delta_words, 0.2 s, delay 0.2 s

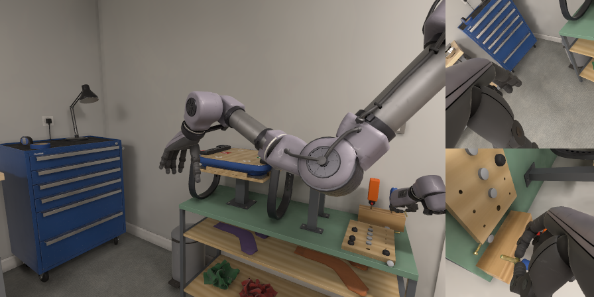R 794 430 987, 60 68 43, -70 18 69, 0, tips 15 35 108, 22 54 109, 5 44 68, -12 41 60, -27 39 54. L -102 197 693, 0 100 0, 63 0 -78, 96, tips 15 12 123, 26 -105 124, 5 -106 125, -16 -106 122, -40 -102 103. Base. Camera 1263, 0 17 99, 100 -2 0

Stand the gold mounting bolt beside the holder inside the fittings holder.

R down 7t501503499i500497498m500500500r500500500l500500500 L down 6
